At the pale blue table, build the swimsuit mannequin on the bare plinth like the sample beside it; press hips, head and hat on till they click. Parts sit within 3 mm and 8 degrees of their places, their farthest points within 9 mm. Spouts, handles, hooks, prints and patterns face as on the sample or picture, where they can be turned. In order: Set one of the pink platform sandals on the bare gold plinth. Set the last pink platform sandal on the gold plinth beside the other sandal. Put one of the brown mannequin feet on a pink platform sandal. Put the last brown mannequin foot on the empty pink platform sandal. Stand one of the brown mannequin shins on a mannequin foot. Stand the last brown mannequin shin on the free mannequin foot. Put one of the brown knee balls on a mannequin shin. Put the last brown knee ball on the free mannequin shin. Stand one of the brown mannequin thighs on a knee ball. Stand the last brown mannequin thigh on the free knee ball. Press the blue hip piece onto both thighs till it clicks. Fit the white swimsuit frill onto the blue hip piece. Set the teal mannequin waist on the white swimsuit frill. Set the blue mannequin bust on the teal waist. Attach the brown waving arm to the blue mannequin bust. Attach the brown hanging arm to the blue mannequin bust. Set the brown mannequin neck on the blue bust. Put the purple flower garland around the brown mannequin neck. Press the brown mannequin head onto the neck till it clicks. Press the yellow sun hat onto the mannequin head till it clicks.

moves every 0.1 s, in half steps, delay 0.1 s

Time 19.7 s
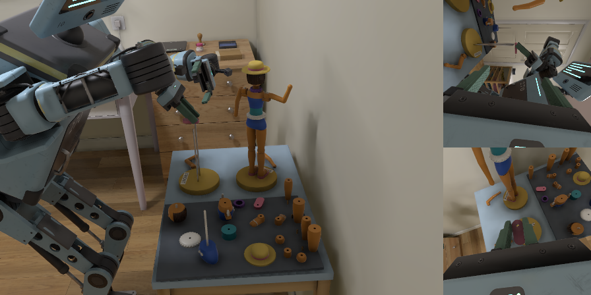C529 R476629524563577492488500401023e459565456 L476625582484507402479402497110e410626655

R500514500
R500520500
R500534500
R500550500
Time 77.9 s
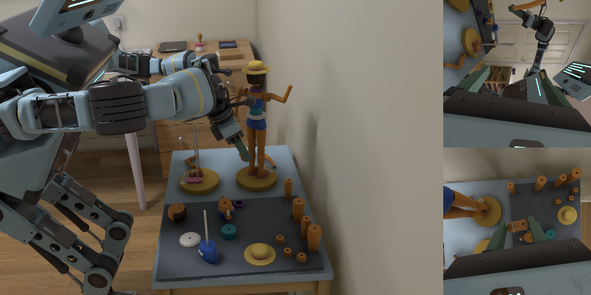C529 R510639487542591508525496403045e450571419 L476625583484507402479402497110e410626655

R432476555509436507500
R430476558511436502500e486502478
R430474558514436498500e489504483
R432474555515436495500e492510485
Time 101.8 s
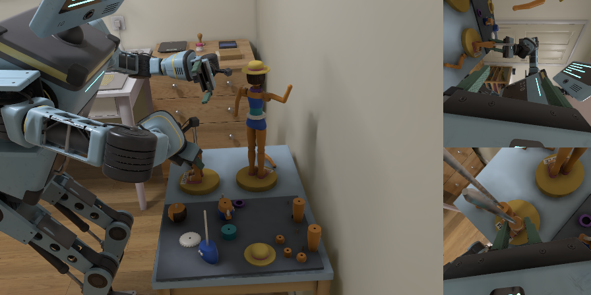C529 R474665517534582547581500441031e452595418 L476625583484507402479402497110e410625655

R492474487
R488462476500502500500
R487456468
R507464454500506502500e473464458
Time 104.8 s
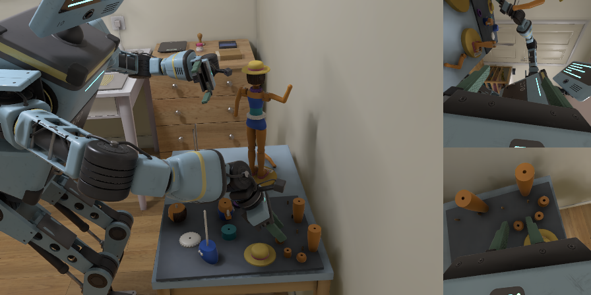C529 R531677446555584501502500400036e443596406 L476625583484507402479402497110e410625655

R500524500
R500512500
hold
R500500500
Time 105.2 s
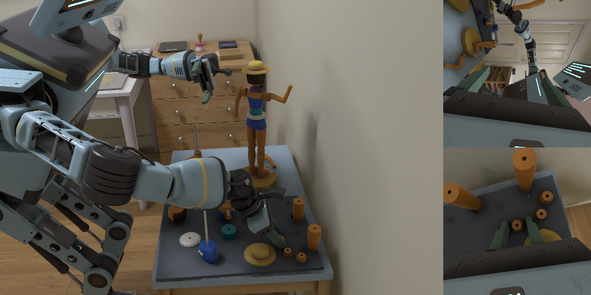C529 R531681446555584501502500400036e444600408 L476625583484507402479402497110e410625655

hold
R500500500500500500485
hold
R500500500
hold
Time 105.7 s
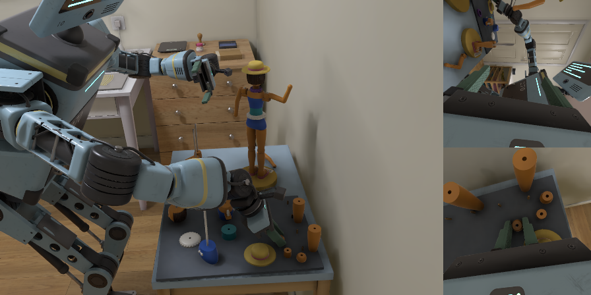C529 R531681446555584501502500400023e444600408 L476625583484507402479402497110e410625655

R500496500
R500478500e499482496
R500456500e496470490
R498430500e494458487
R497410505
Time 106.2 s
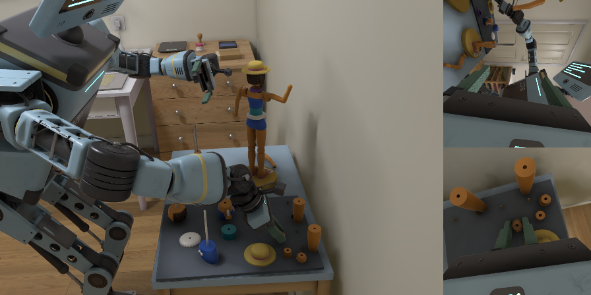C529 R531676446555584501502500400023e444596407 L476625583484507402479402497110e410625655

R489400518500502500500
R479404532500504500500
R467412548500506500500e498456498
R457424562500510502500e506458509
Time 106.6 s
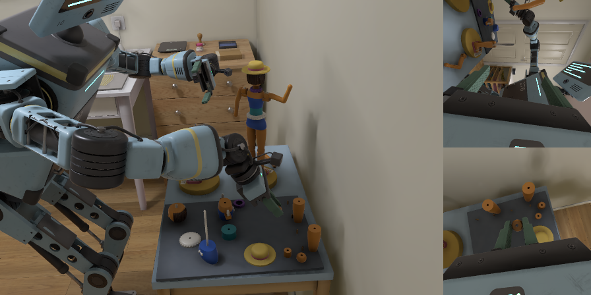C529 R529656449555583500500500400023e441587403 L476625582484507402479402497110e410625655

R449442573498512502500e511464517
R446452582500512500500e521468527
R443466584500512502500e524476535
R441470586500512502500e527476540
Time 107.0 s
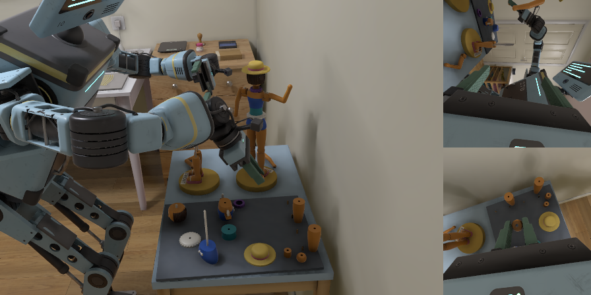C529 R518643464555584496492500400023e443579407 L476625583484507402478402497110e410625655

R439474587500512500500e530476550
R439474587500512500500
R439474587500512500500
R441472586500512500500
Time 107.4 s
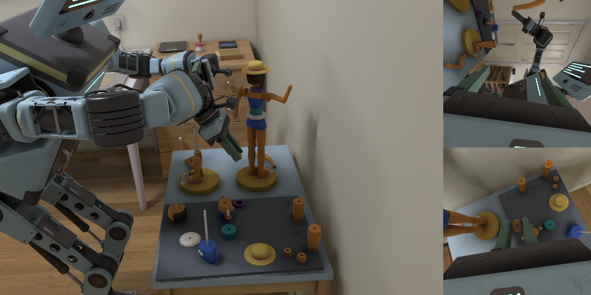C529 R505636483554584491483500401023e450574417 L476625582484507402479402497110e410626655

R441476586500512500500e531478580
R439476587500512502500e526472589
R439474587500512500500
R441476586500512500500
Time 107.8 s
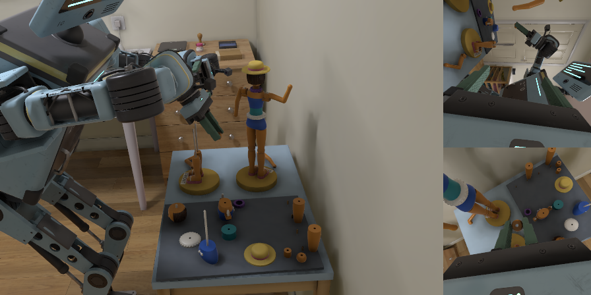C529 R492630502553584486474500403023e456569434 L476625583484507402478402497110e410625655

R443482584500512500500
R447490575500510500500
R460504555500508500500e503498570
R477516534
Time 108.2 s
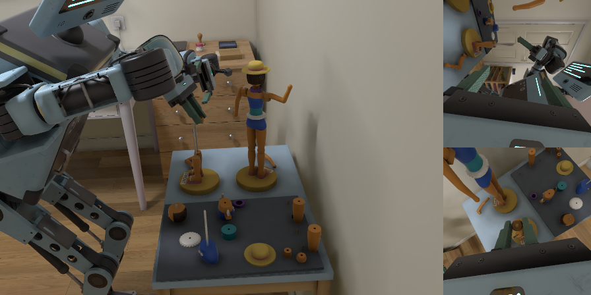C529 R479626520552583481466500406023e459567455 L476625583484507402479402497110e410625655

R490514516500502500500
hold
hold
hold
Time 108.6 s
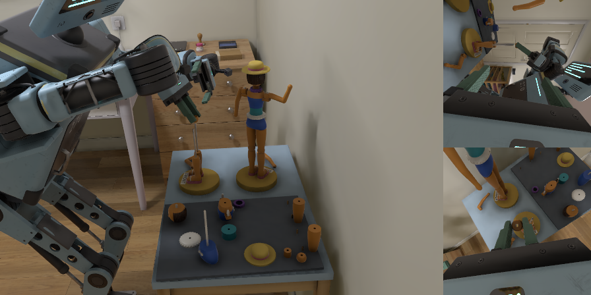C529 R476628524551583480463500407023e459567461 L476625582484507402479402497110e410626655

hold
R500506498
R500512498
R502514498502500500500
R502514500
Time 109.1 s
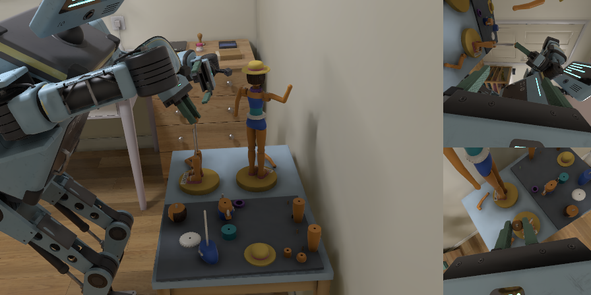C529 R476630524551583480464500407023e460568461 L476625583484507402479402497110e410626655

R500520500
R500532500
R500550500
R500564500e506532511
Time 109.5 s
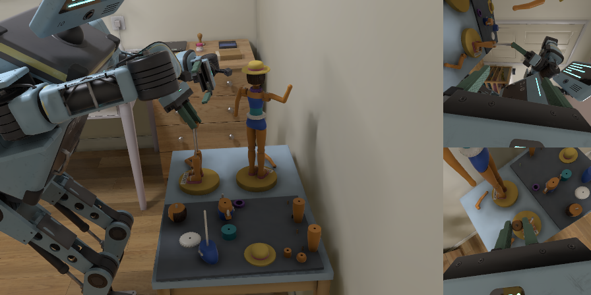C529 R476634524551584481464501407023e460571461 L476625583484507402479402497110e410626655

R500570500e506534511 Le500500500
R500566500e505536507
R500554500e503530508
R500538500
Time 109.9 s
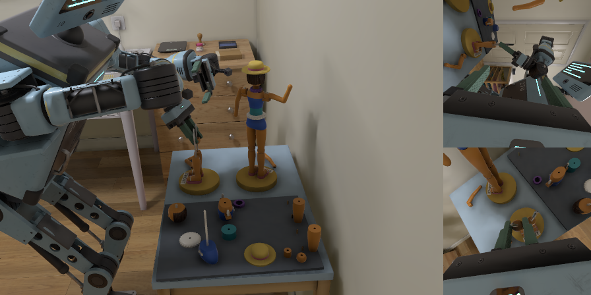C529 R476649524552583481464501407023e462578463 L476625583484507402478402497110e410625655

R500524500
R500518500
R500508500
hold
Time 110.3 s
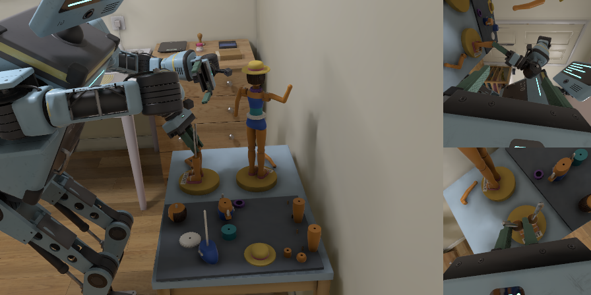C529 R476655524552584481464501407023e462582464 L476625583484507402479402497110e410625655

hold
R500502500500500502507
hold
hold
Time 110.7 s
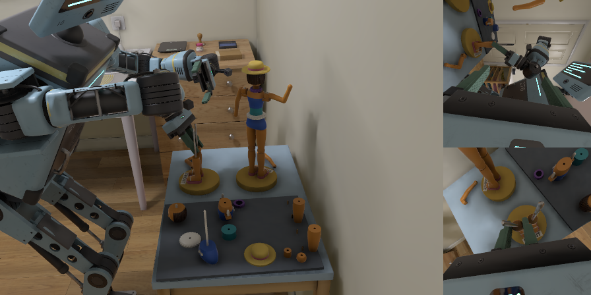C529 R476655524551584481464501407024e462582464 L476625583484507402479402497110e410625655

hold
R498496500
R490484504
R483468507
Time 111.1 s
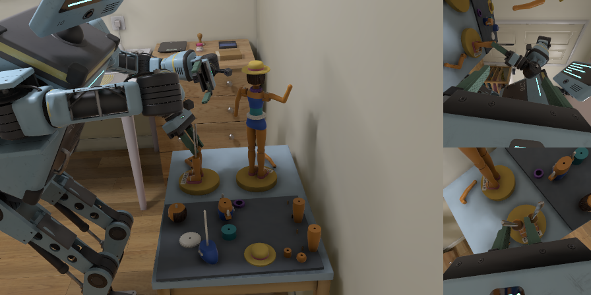C529 R476655524551584481464501407030e462583464 L476625583484507402479402497110e410625655

R477458510
R475450510
R481434507e495458505 Le500500502
R488416500e491444493
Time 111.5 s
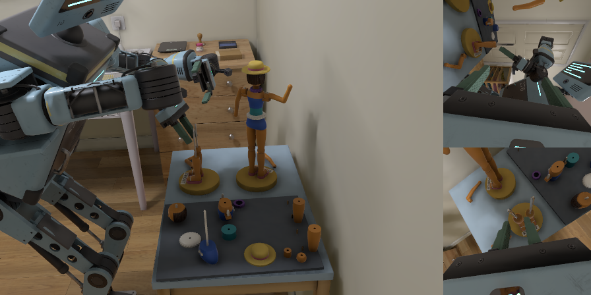C529 R471645526551584481464501407030e462578465 L476625583484507402479402497110e410625655

R497406484
R507404467500498498500
R513420441498496498500
R518440420498496498500
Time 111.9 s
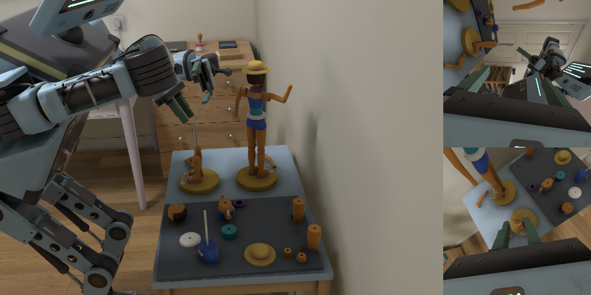C529 R471625521552583482465501406030e459567459 L476625583484507402479402497110e410625655

R521464405499496496500e479480396
R524482399499494496500e472488389
R528492398498494498500e466498390
R533496400498496498500
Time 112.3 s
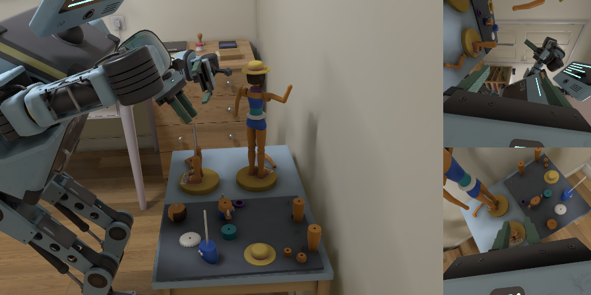C529 R476618501555582483469501405030e455562437 L476625583484507402479402497110e410625655

R539498403498496498500
R545498404497496496500
R552502407499496496500e448518413
R559504412500496498500
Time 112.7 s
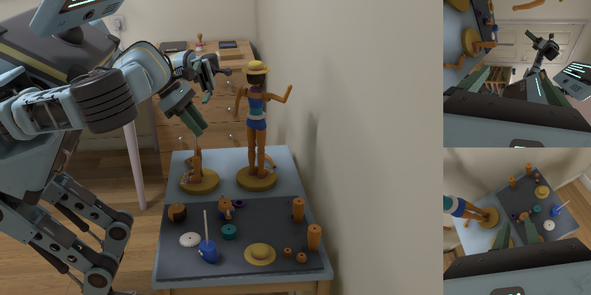C529 R485618479557581484472501404030e446565415 L476625583484507402479402497110e410625655

R566504417
R570508420498498498500
R575510425
R580510430500498498500e482516479
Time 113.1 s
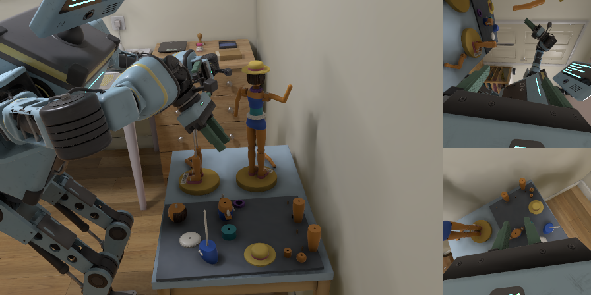C529 R500619461558580485474500403030e436570401 L476625583484507402479402497110e410625655

R581514434e490512487
R581520438e499514496
R580530443500500498500
R576536445
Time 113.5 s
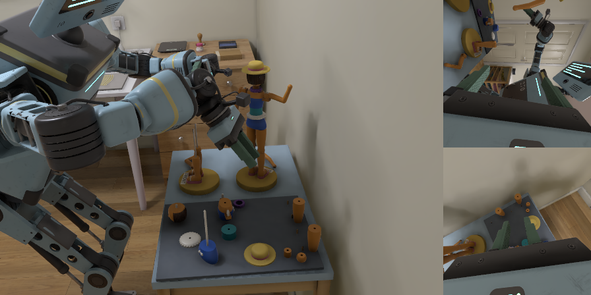C529 R517623447558580485475500403030e434574398 L476625582484507402479402497110e410625655

R569546450
R564558455500498498500
R557568463e518530513
R547574466e521530517
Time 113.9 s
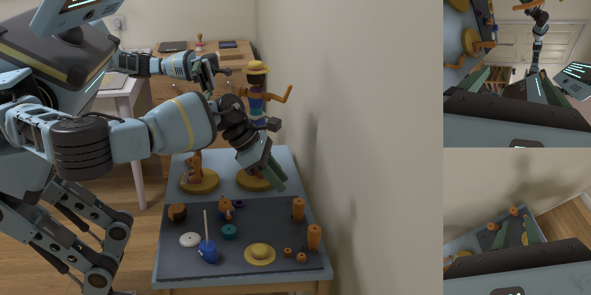C529 R532634436559580485476500403030e437580399 L476625583484507402479402497110e410625655

R539578476e519534517
R531584481e519536519
R522590486
R517588491
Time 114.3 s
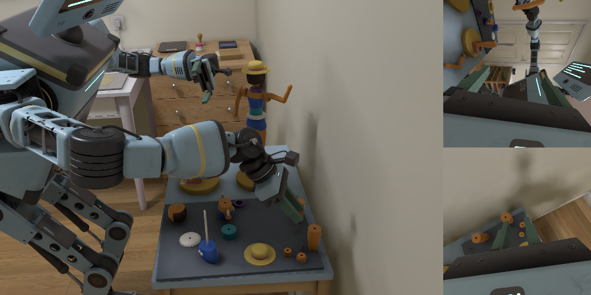C529 R540652430559579485476500403030e441587403 L476625583484507402479402497110e410625655

R511586494
R508580497
R504566499
R502548500
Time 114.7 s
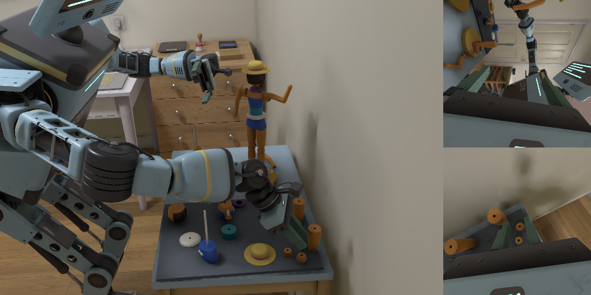C529 R542670429559579485476500403030e444597407 L476625582484507402479402497110e410625655

R500524500e505506507
hold
hold
hold
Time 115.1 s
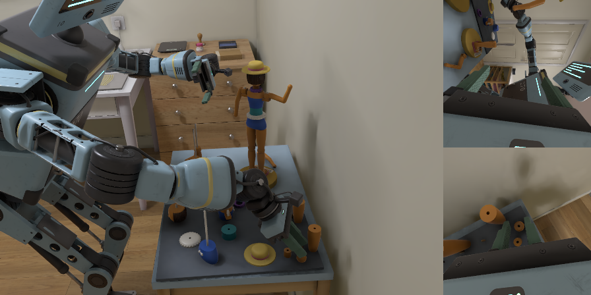C529 R542674429559579485476500403030e445600409 L476625583484507402479402497110e410625655

hold
R500518500500500500506
R500532500
R500534500
R502522498
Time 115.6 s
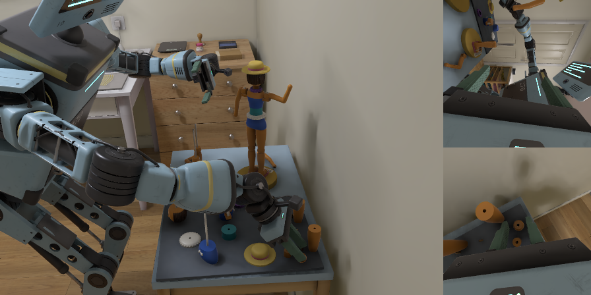C529 R542678429559579485476500403036e445602410 L476625583484507402479402497110e410625655

R500512500
hold
hold
R500500500498498500485
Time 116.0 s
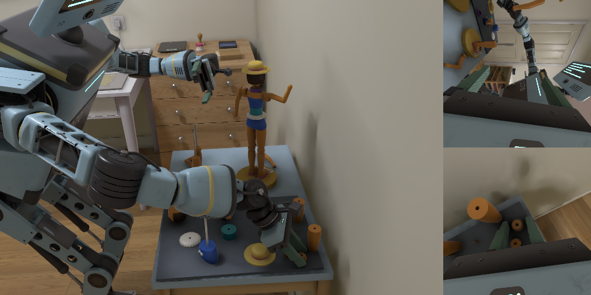C529 R542681429559579485476500403036e445604410 L476625583484507402479402497110e410625655

hold
R500500500500500500500
hold
R500496500
R500478500
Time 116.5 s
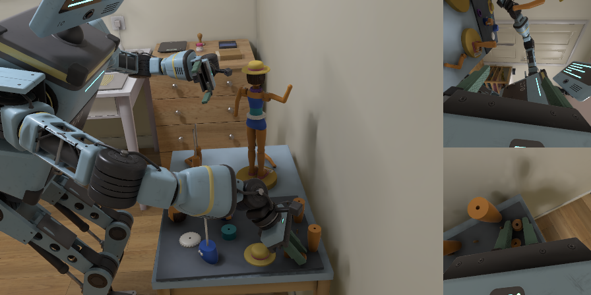C529 R542681429559579485476499403023e446604411 L476625583484507402479402497110e410625655

R498456502
R488436514500494502500
R474430528501488504500e485454472
R454438552499480504500e481454471
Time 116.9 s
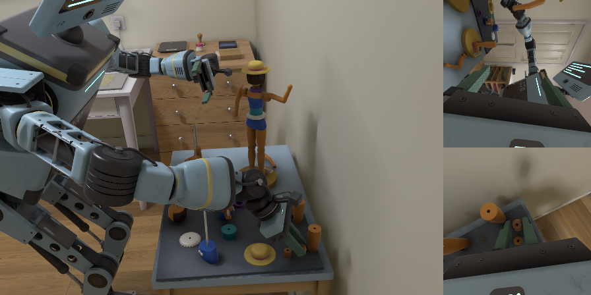C529 R541672430559580486478499402023e444600408 L476625583484507402479402497110e410625655

R438452571499474506500e477464471
R431458578499470506500e477474473
R430462580501468506500e483474480
R430462582501468506500
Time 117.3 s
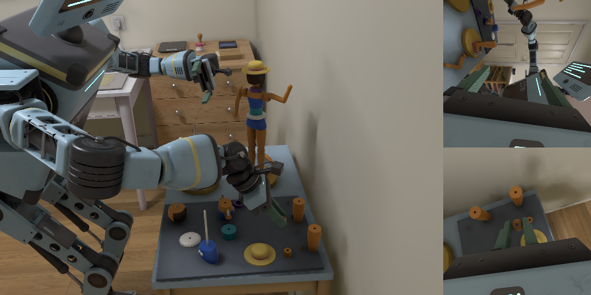C529 R529660444558582496496498400023e439591401 L476625583484507402479402497110e410625655

R432460582501468506500
R432462582501468504500
R434458583500468502500
R435458585502468502500e503476504
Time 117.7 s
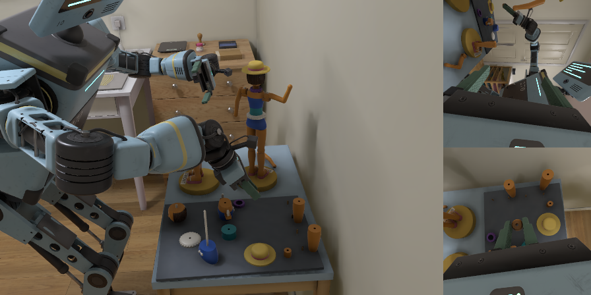C529 R516653459555583508517499401023e437587398 L476625583484507402479402497110e410625655

R437458585502468502500e505474505
R437458585502466502500e510474515
R437456587502466500500
R439458587502468500500
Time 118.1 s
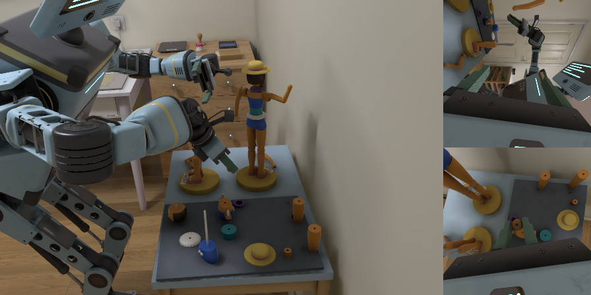C529 R500642480550584524543500410023e438581400 L476625583484507402478402497110e410625655

R439458587502466500500
R441456586504466497500
R443458586506468497500e521472533
R445460586505468495500
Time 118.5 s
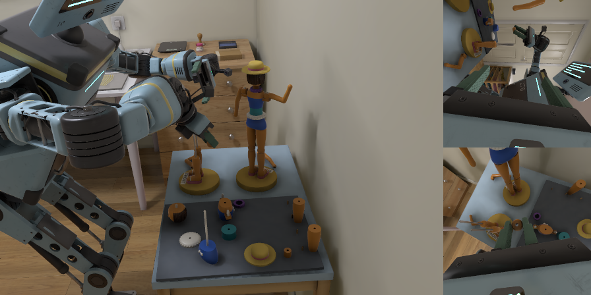C529 R487633498543582537564501423023e442577405 L476625583484507402479402497110e410625655

R448470581503470495500
R461488561503478495500
R478508538504486497500
R491512518
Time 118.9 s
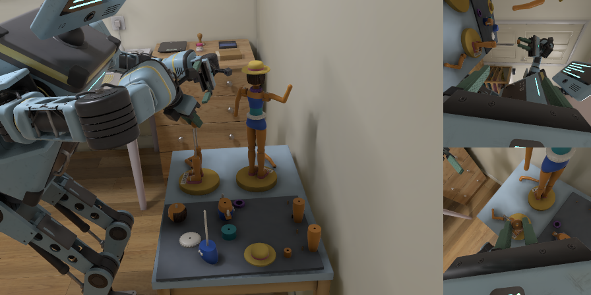C529 R476627515537580547579500438023e447573413 L476625583484507402478402497110e410626655

hold
R500500498500500500500
R500500498
hold
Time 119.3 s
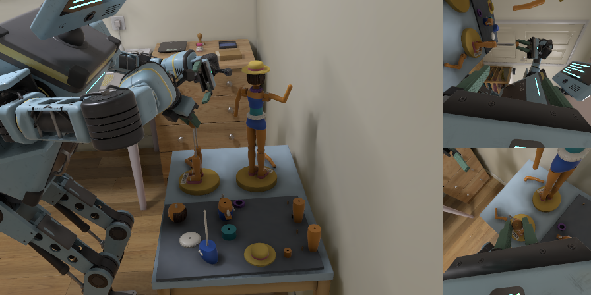C529 R475628517536579549580501440023e448574414 L476625583484507402479402497110e410626655

hold
R500506498500500498500 Le499492496
R500510498498500498500
R500512498
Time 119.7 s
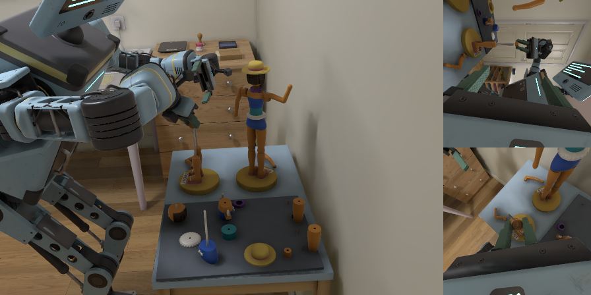C529 R475629517537579549580500440023e448574414 L476625583484507402478402497110e410625655

R500518500
R500522500
R500536500
R500552500
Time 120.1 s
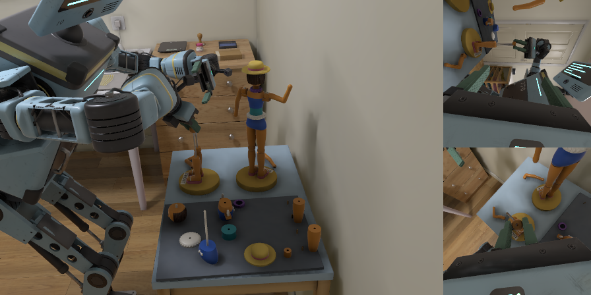C529 R475633517537579548580499440023e449576414 L476625583484507402479402497110e410625655

R500564500
R500568500e507542503
R500564500
R500550500
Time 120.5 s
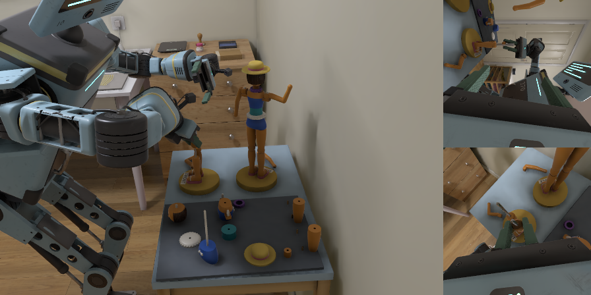C529 R474647517536579549580499441023e450585415 L476625582484507402479402497110e410625655

R500534500
R500522500
R500516500
hold
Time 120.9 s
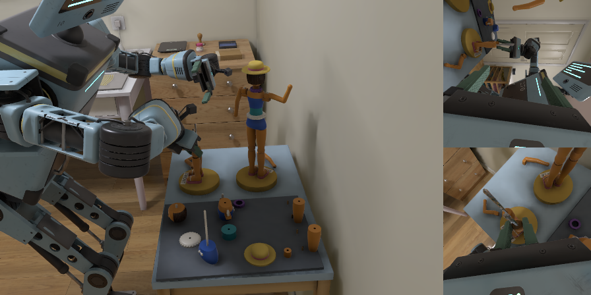C529 R474654517537579549580499441023e450591416 L476625583484507402478402497110e410625655

hold
R500502498
hold
R500502500500500500521
hold
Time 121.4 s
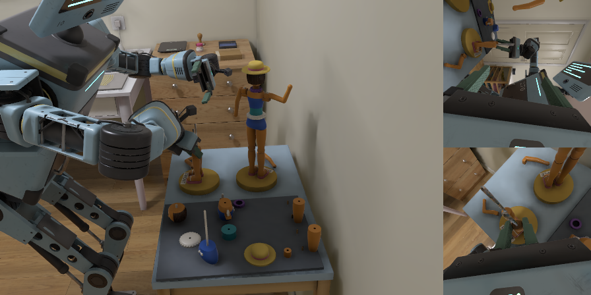C529 R474655517537579549580499441023e450592415 L476625583484507402479402497110e410625655

hold
hold
R498496498
R492484491
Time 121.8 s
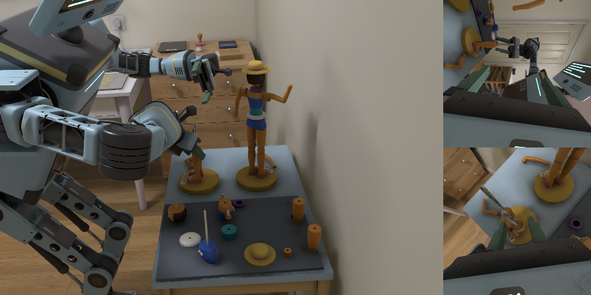C529 R474655517537579549580499441044e450592416 L476625583484507402479402497110e410625655

R489472482
R486462476
R493462471e479464471
R522474462496502503500
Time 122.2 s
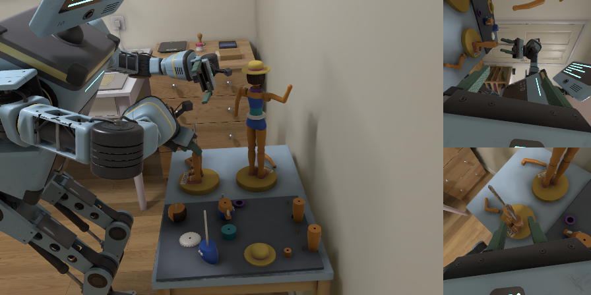C529 R472649513537579549580499441044e448589412 L476625583484507402479402497110e410625655

R555488453495502505500
R579502447495504505500
R589508447495504505500
R591510449495504505500e498486498
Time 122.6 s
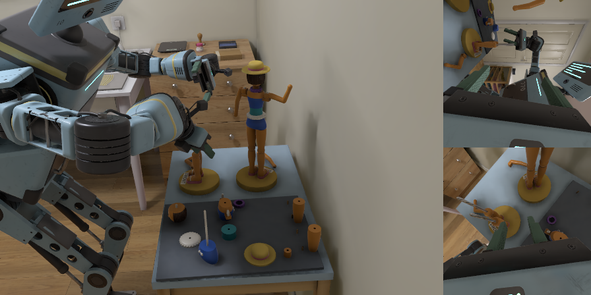C529 R485647502535582545579500439044e444583406 L476625583484507402479402497110e410625655

R589510449495504505500
R589510449495506505500
R589512449495506505500
R589510447493504505500
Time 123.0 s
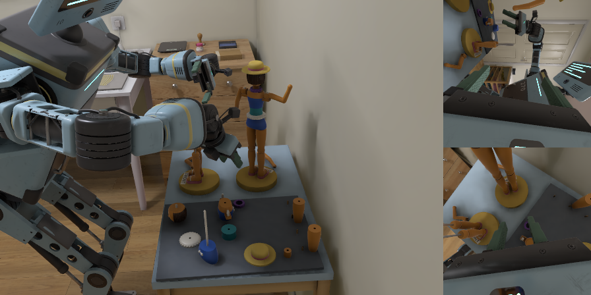C529 R504649491533585541577500436044e444581407 L476625583484507402479402497110e410625655

R589510447493504505500
R589510449495506505500e523512531
R589512449495506505500e526512538
R587512450492504503500
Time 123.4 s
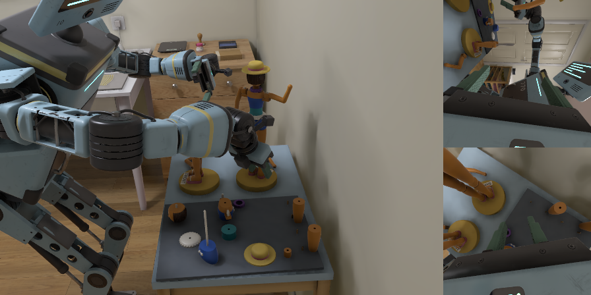C529 R524652480531588536574501433044e448585412 L476625582484507402479402497110e410625655

R584518452492504503500
R578528453494504503500
R568534459496504503500
R548536470496504501500
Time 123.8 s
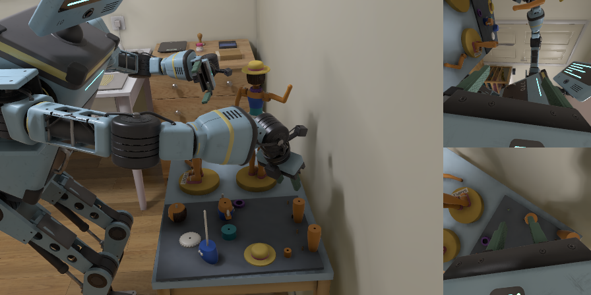C529 R541656470529591531573501431044e454591423 L476625583484507402479402496110e410625655

R528532483
R513518492
hold
hold
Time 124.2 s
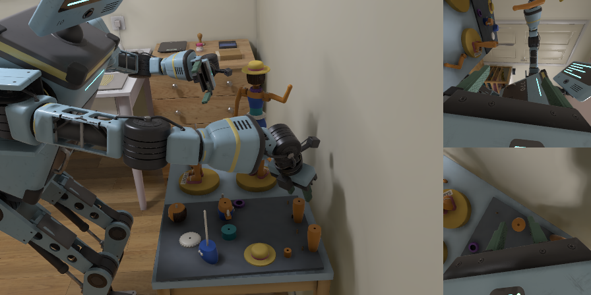C529 R547662467529591530572500431044e457596432 L476625583484507402479402497110e410625655

R500502500
hold
hold
hold
R500514500
